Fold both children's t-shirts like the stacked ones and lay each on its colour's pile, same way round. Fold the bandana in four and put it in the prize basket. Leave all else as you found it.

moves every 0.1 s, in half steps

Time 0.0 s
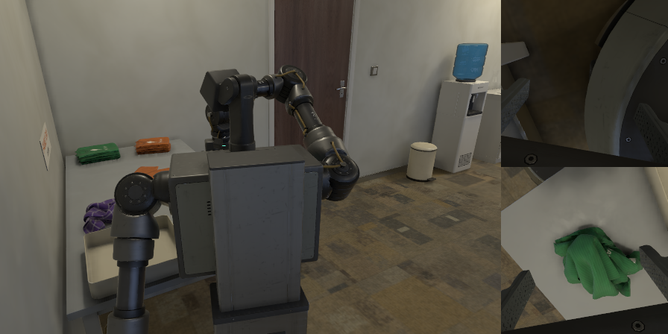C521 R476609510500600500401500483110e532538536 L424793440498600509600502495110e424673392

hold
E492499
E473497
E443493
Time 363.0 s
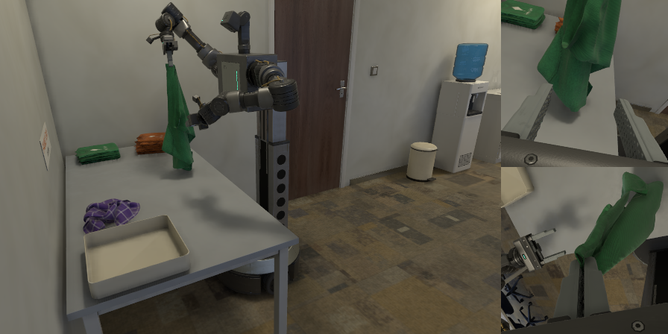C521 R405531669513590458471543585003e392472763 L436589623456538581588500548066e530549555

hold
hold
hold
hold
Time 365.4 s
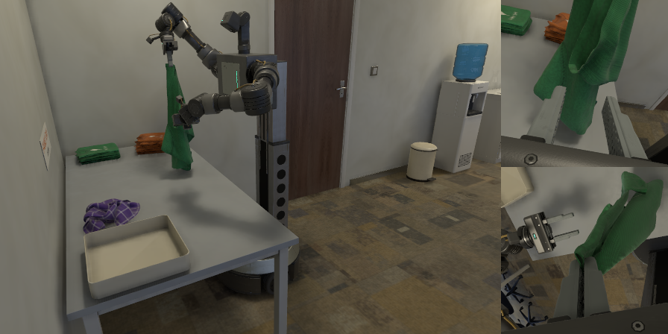C521 R405531669513590458471543585003e392472763 L419592635465538586593500538040e503553556

L457512545500508500500
L471514545
L482516545500502500500
L485514544502502501500
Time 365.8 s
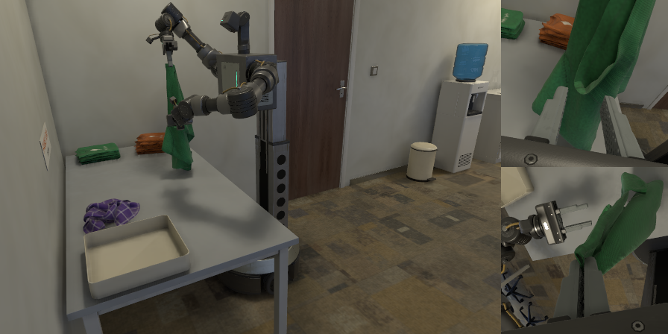C521 R405531669513590459471543585003e392472763 L411594644470538587594499533036e492556559

L485514544
L484514541499502502500
L488510530
hold
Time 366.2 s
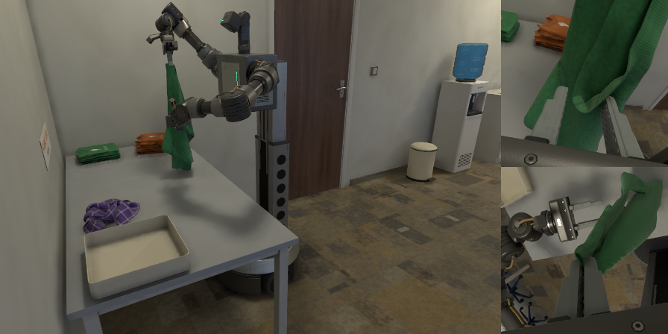C521 R405531669513590458471543585003e392472763 L408597653471537588595500531036e485559562

hold
hold
hold
hold
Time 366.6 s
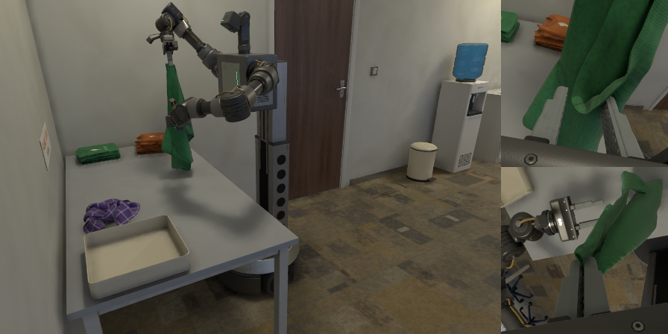C521 R405531669513590458471543585003e392472764 L408597653471537588595500531036e485559562

hold
hold
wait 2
L498500504501500498484
L494502506501500498472
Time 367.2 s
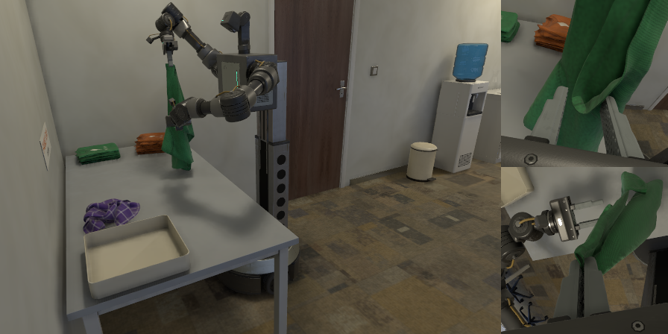C521 R405531669513590458471543585003e392472764 L408597653471537588595500531036e485559562

L494502506
L498500504
hold
L502498501500500500497
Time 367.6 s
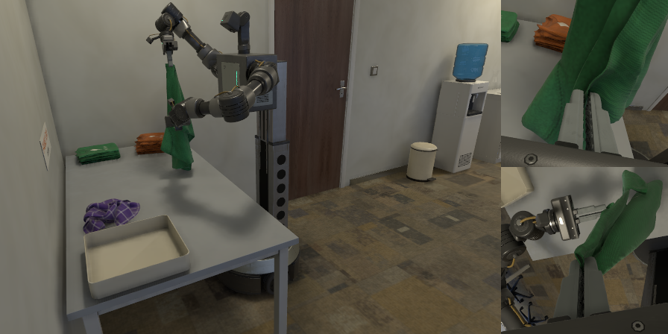C521 R405531669513590458471543585003e392472764 L407597654471537588595499531005e484560563

hold
hold
hold
hold
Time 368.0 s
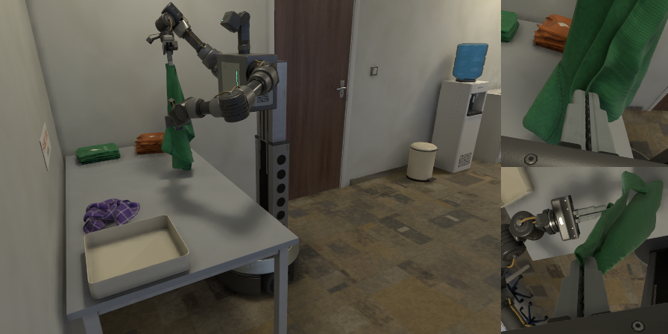C521 R405531669513590458471543585003e392472764 L407597654471537588595499531002e484560563

hold
hold
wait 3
R497502505503510495500 L509488487496500498500
R494504511504522489500 L520476472491498495500
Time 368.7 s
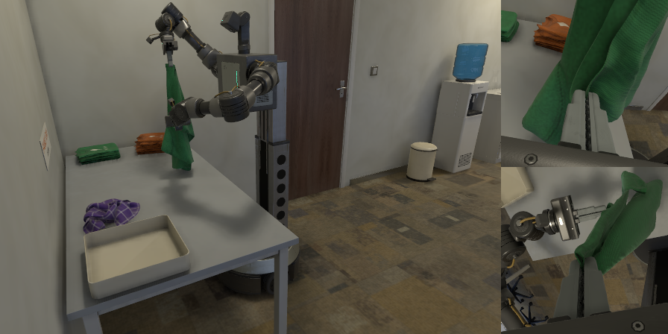C521 R405531669513590459473543586003e392472764 L408597653471538588595499531002e485559562

R492506514506528485500 L526466462487498495500
R494506515506528485500 L526468462486498492500
R494504515506528485500 L526468462486498492500e528452486
R492506514506528485500 L526468462488498493500e530450487
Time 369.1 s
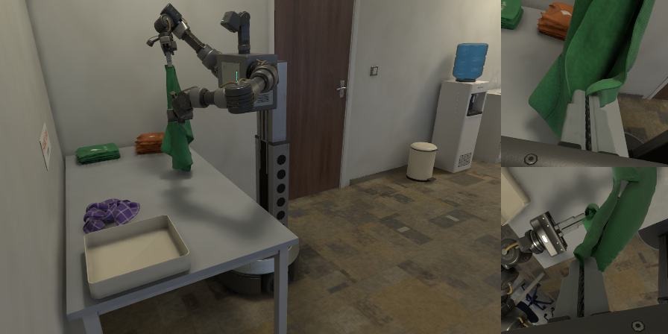C521 R404532672514590459492542590003e390474766 L412591646471546584594498533002e490550559

R492506514506528485500e496504511 L526468462488498493500
R492508514506530485500 L526466464488498493500
R492506519506532485500 L523460471484498491500
R492510523507532483500 L519456478481498492500
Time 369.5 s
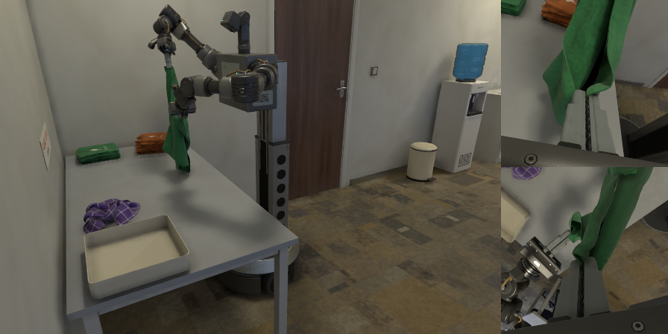C521 R402534675515590460517537591003e389476768 L418584638472555578593497535002e496541557

R490512526508534481500 L516450484480496491500
R488512526510534482500 L515450485480496491500
R489512524510534482500 L517448486480496491500
R492512523509534484500 L518448485480496491500
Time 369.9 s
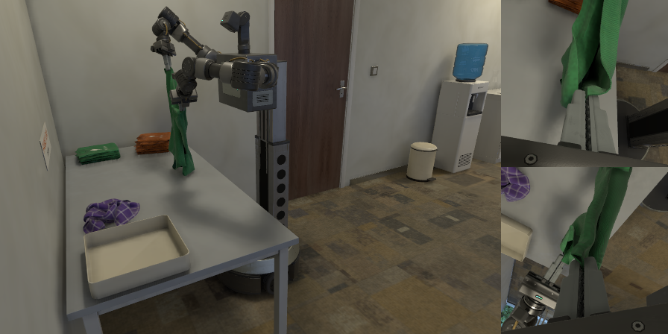C521 R400536679517591461539530587003e386479772 L420575635473566571593497538002e496530557

R492512523507534483500 L519448483481494492500
R491512525507534483500 L517448486481494492500
R491514525509532484500 L513450493480496491500
R491514525509530487500e497508519 L509450500480496491500
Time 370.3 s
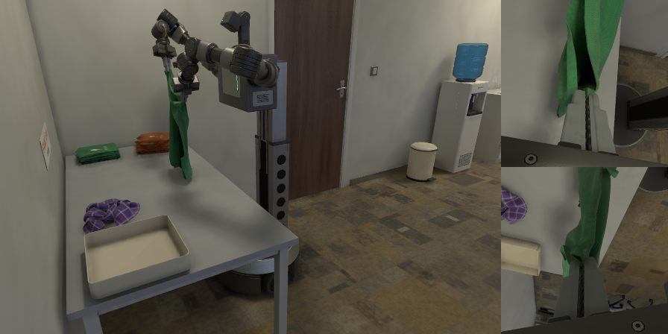C521 R398539684518591462563519575003e384482776 L424564632475577559591497542002e496520559

R491516525508528489500e498508520 L507448504480496491500
R491514525507528488500e496510523 L509450505481496492500
R491516525507528488500 L511448506481496492500
R489514524507530488500 L509450505481496494500
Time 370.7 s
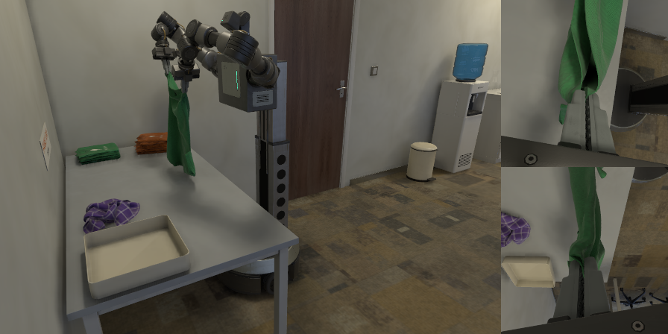C521 R397541689519591463576510564003e383484780 L425555633478584549590498544002e492508564

R489516524508530489500 L508448507479496493500
R492514523508528489500 L506452506481496494500e488432539
R494510515507518492500 L505468503
R499504506 L504486500495498497500
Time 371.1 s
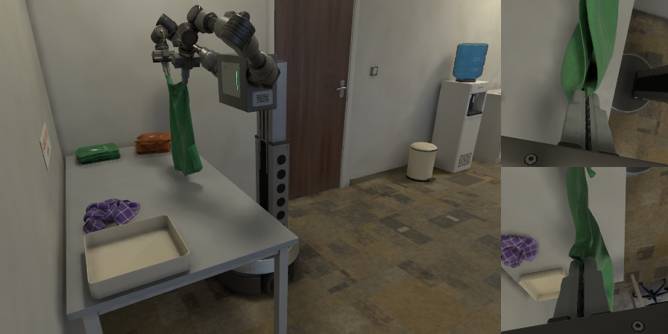C521 R395544693519591464587501548003e382487783 L427545634480591537588500547002e490496571

hold
hold
hold
L499500502
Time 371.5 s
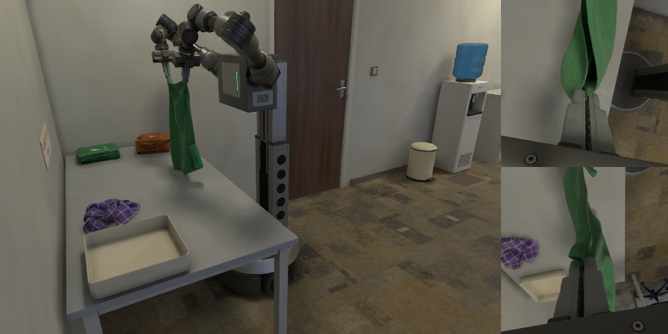C521 R395545693519592465588500547003e382486783 L427545633481591536588500547002e490495571

hold
R500498504 L497500505
hold
hold
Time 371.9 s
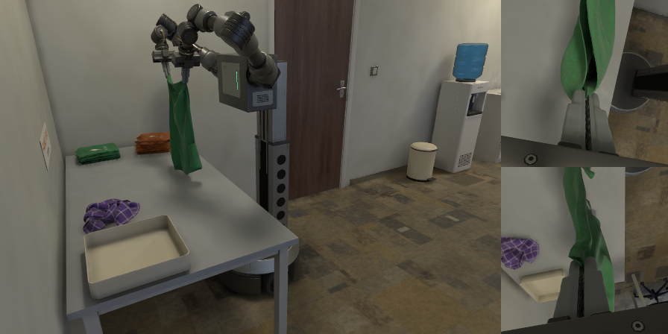C521 R395544694519592464588500547003e382486783 L427545634481591536588500547002e489495571

hold
R500500500
hold
hold
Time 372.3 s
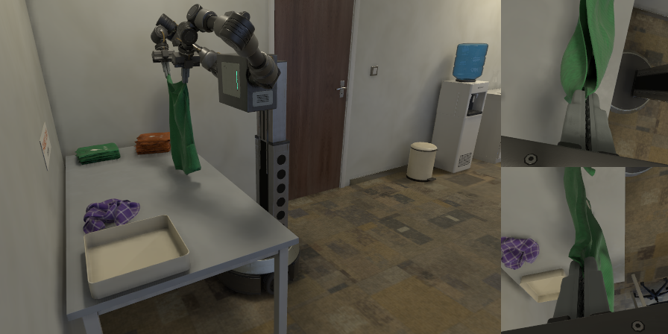C521 R395544694519592464588500547003e382486783 L427545634481591536588500547002e489495571

hold
hold
hold
hold
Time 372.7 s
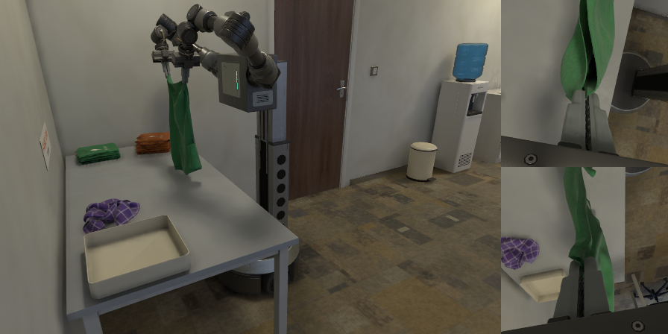C521 R395544694519592464588500547003e382487783 L427545634481591536588500547002e489495571

hold
hold
hold
hold
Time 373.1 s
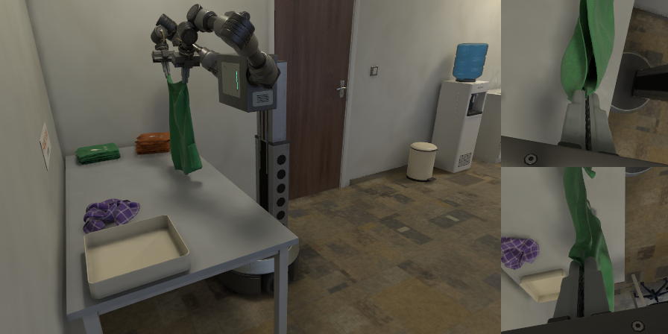C521 R395544694519592464588500547003e382487783 L427545634481591536588500547002e489495571

hold
hold
hold
hold
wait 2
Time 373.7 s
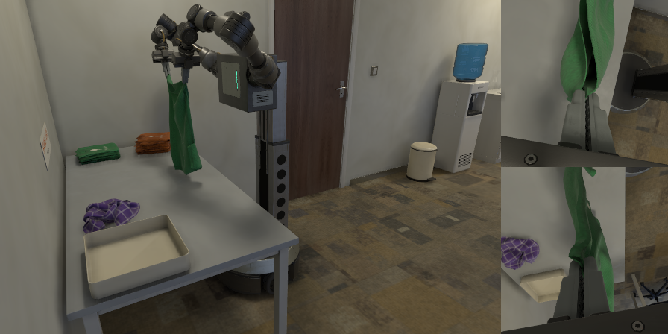C521 R395544694519592464588500547003e382487783 L427545634481591536588500547002e489495571

hold
hold
hold
hold
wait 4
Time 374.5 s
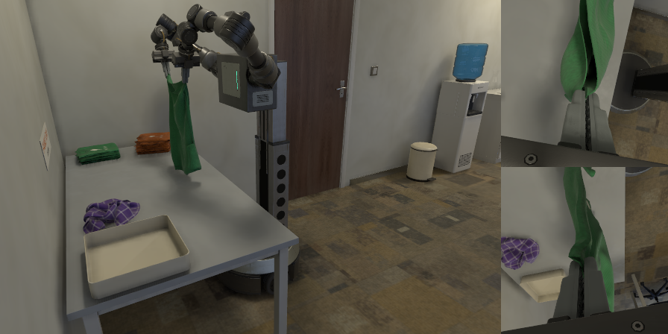C521 R395544694519592464588500547003e382487783 L427545634481591536588500547002e489495571

hold
hold
hold
hold
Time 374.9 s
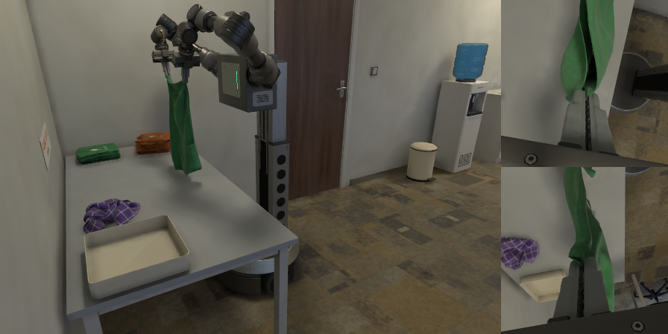C521 R395544694519592464588500547003e382487783 L427545634481591536588500547002e489495571

hold
hold
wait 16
B500500498
B500500489
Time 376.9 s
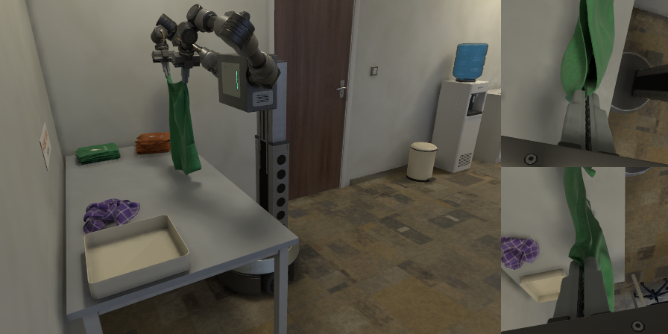C521 R395544694519592464588500547003e383487783 L427545634481591536588500547002e489495571

B500500472
R498500504 B500500453
L496498507 B500500440
R498500510 B500500435
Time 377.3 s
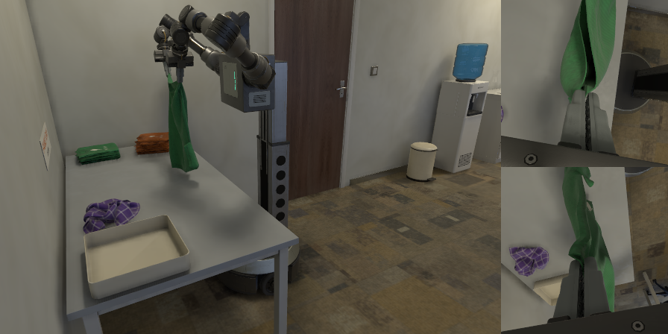C521 R393544706515592463593500537003e391487797 L418545643485591538593500537002e472495574

L498500506500502500500 B500500437
B500500444
B500500460
B500500478
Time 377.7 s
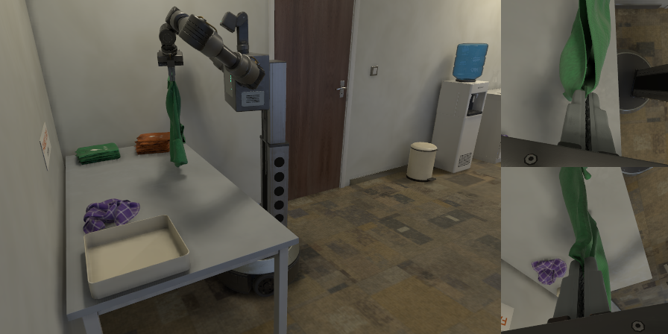C521 R393544724509591460597500522003e406487814 L408545658491591540598500522002e450495581

R501500494 L503500495
R499500494 L503500495
hold
hold
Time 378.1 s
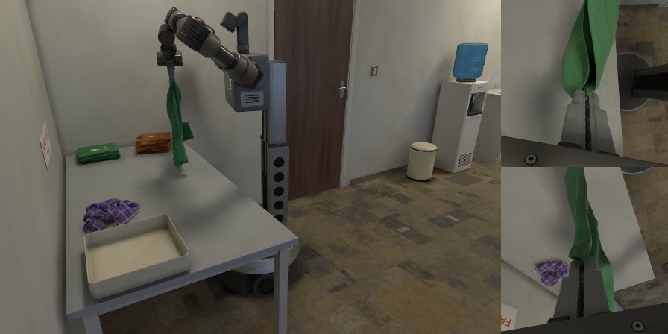C521 R393544725508592461598500520003e407487815 L407545659492591540598500520002e449495581

L500498502
hold
hold
hold
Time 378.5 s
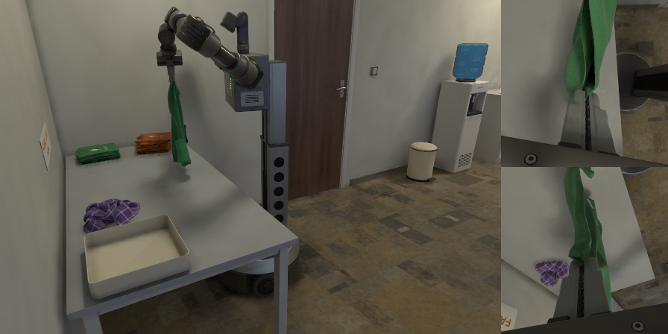C521 R393544726508592460598500520003e407487815 L407545660492591540598500520002e449495581

hold
hold
hold
hold
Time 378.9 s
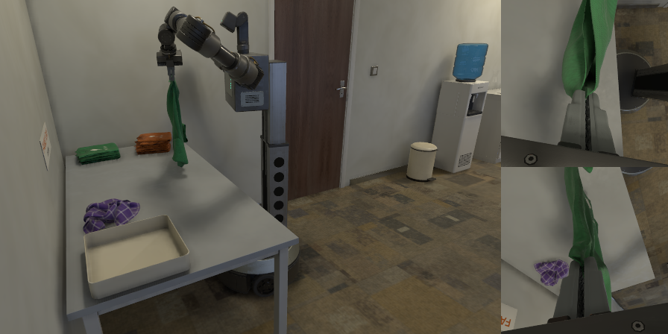C521 R393544726508592461598500520003e407487815 L407545659492591540598500520002e449495581

hold
hold
hold
hold
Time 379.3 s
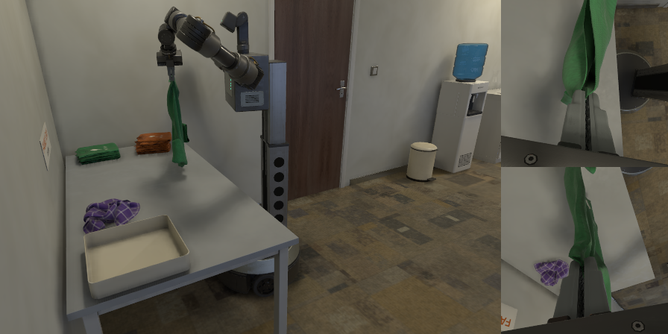C521 R393544726508592461598500520003e407487815 L407545659492591540598500520002e449495581

R494500511498508498500 L466500507500508510500
R487502522498514498500 L432502514498516518500
R482504529497518495500 L408504519497522524500
R481506531497518495500 L406504521497522526500
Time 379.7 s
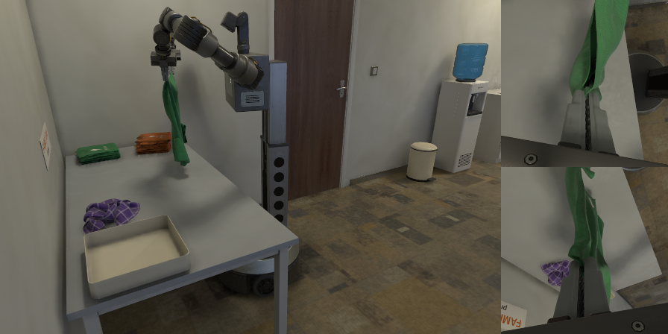C521 R392545729507591459599499513003e408488818 L397545661487590541599509511002e444495585

R482504529497518495500 L406502519496520528500
R486502526499516496500 L411502516496520528500
R488500518499516496500 L421502518497518526500e472496533
R489502514499514496500 L426502519497516522500
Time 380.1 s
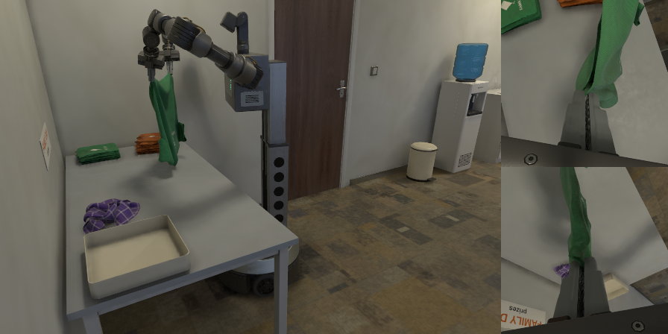C521 R388545734505590457600496502003e409491823 L379546665478588541597526497002e437495592

R487502512497514497500 L429500524495516522500
R487502514497514497500 L429502524496516520500
R487502512497514497500 L431502524496516520500
R489502512499512496500 L432502522496514520500
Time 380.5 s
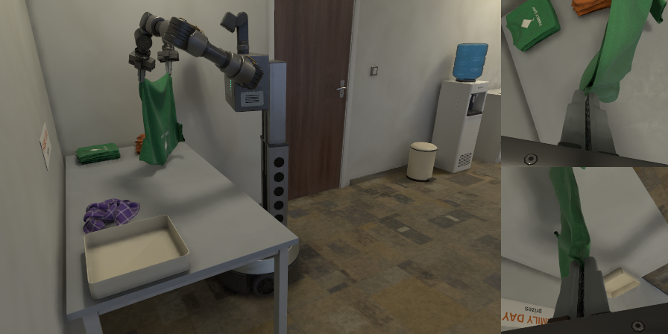C521 R386546736503589455600494494003e410493826 L367546669472586541592537487002e432495599

R490502510499512496500 L434502521493514521500
R490502510497514495500 L432502520493514521500
R487502505497514495500 L433500525493514521500
R485502503497512497500 L436500531494514519500
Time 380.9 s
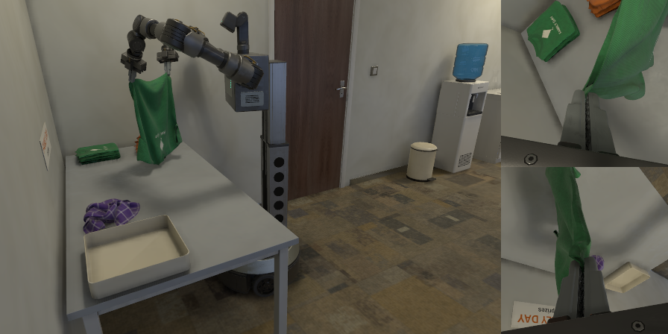C521 R384547738501588453598490484003e410495828 L352546674463583542584549475002e426496607

R483502503497512497500 L438502534494514519500
R484502501497514495500 L436502533493514521500
R485500501497514495500 L436502531493514521500
R486502499497514495500 L436500531493514521500
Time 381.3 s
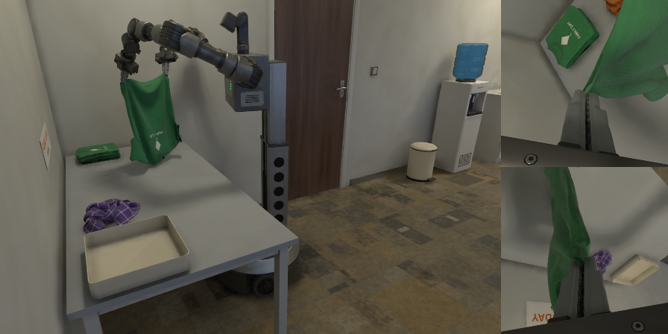C521 R380547738500587451596487475003e409497828 L340547681457580542573558465002e421498616

R484502501497512495500e502500502 L436500531492514519500
R484502501497512495500 L436502533491512521500
R482500498497512497500 L439502538491512521500
R480502496497514497500 L441502538491512521500
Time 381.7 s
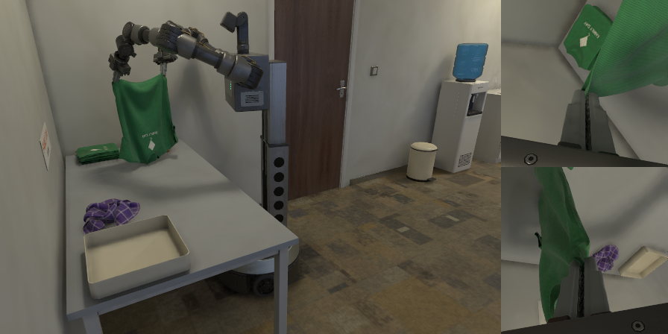C521 R377547738498586450593483468003e409497829 L327548688451576542562564455002e416500627

R477502493497514495500 L443500539491512521500
R479502493497512495500 L443502537491512521500
R479502493497512495500 L445502539490512520500
R479502493497512495500 L443502539490512520500
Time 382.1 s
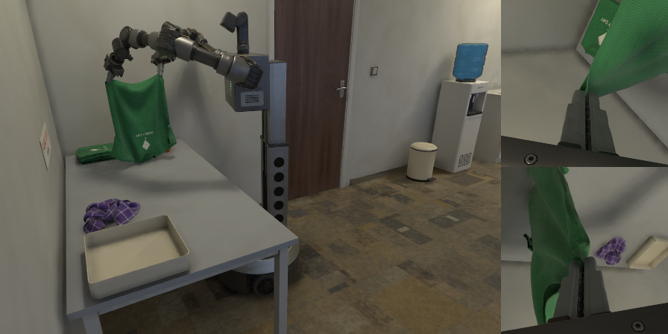C521 R373548737496586448590480461003e408498828 L317548694445572542551568448002e413504640

R477502495497514495500 L442500541490512520500
R478500495497512495500 L445502537490510518500
R486500497497508497500 L464500525493506513500
hold
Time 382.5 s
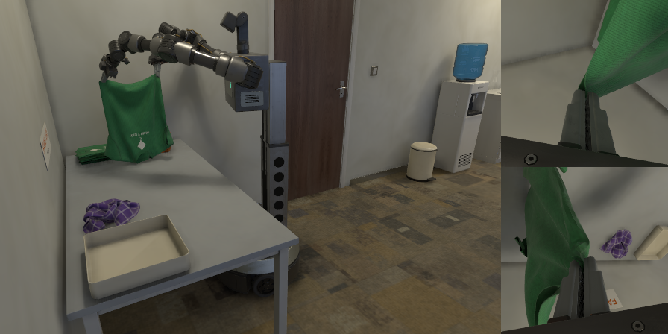C521 R368548736495584447586476454003e406499826 L306548703440568541537570439002e411510657

hold
hold
hold
hold
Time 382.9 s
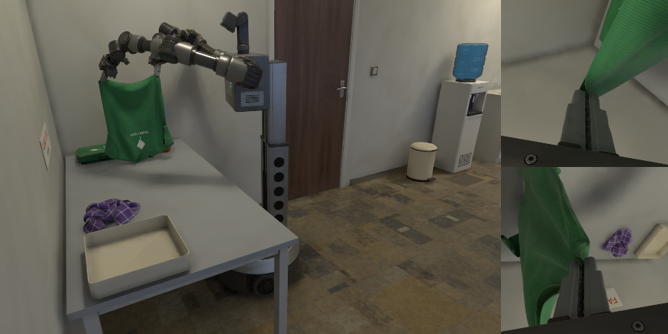C521 R369548736495584446586476454003e406499827 L306548703439567541536570439002e410511657

hold
R500500500
hold
R501498496
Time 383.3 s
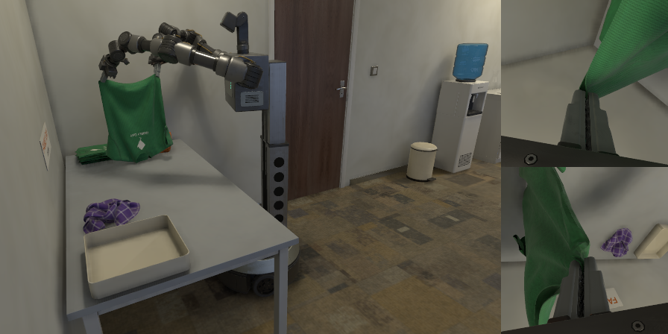C521 R368548736495584446586476454003e406499827 L306548703439568541536570439002e410511657

hold
L500500498
hold
hold
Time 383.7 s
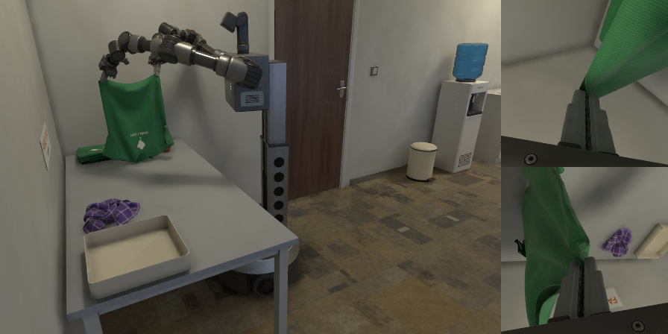C521 R368548736495584446586476454003e406499826 L306548702439568541536570439002e410511657

hold
hold
hold
hold
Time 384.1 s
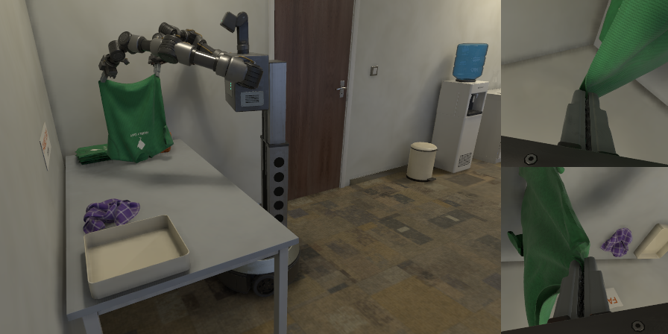C521 R368548736495584446586476454003e406499826 L306548702439568541536570439002e410511657

hold
hold
hold
hold
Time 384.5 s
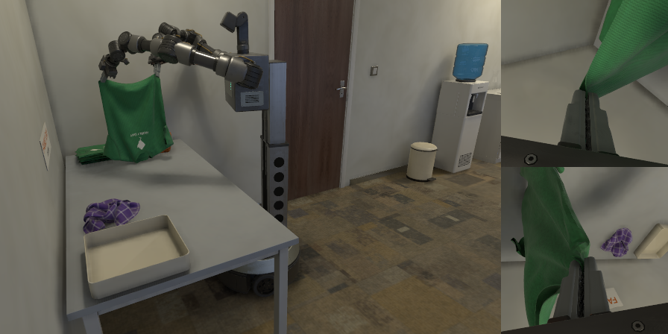C521 R368548736495584446586476454003e406499826 L306548703439568541536570439002e410511657

hold
hold
hold
hold
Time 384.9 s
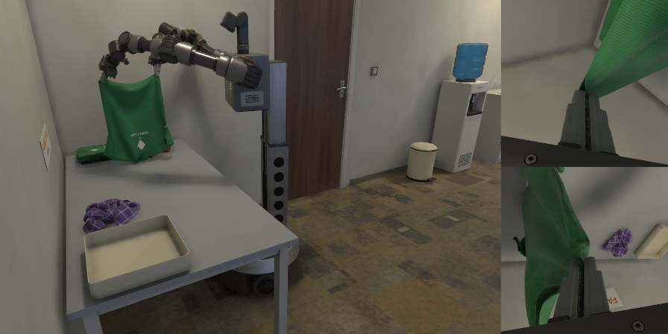C521 R368548736495584446586476454003e406499826 L306548703439568541536570439002e410511657

hold
hold
hold
hold
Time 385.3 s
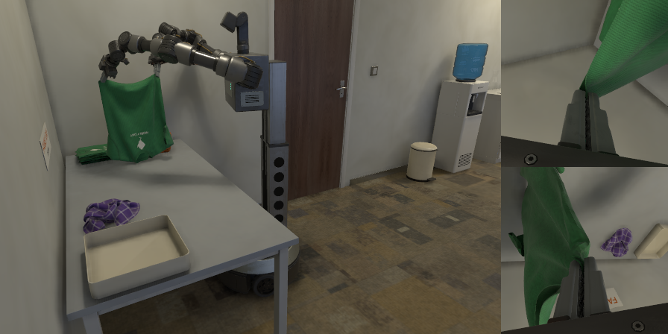C521 R368548736495584446586476454003e406499826 L306548703439568541536570439002e410511657

hold
hold
hold
hold
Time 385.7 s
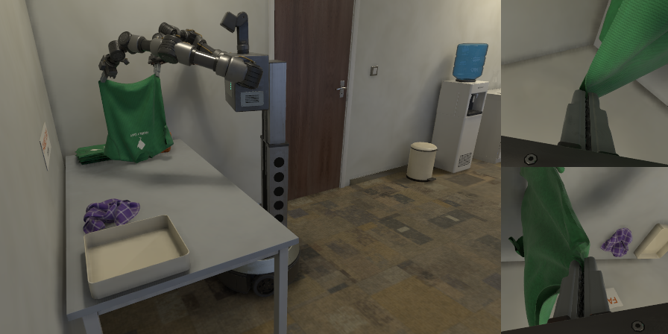C521 R368548736495584446586476454003e406499826 L306548703439568541536570439002e410511657

hold
hold
hold
hold
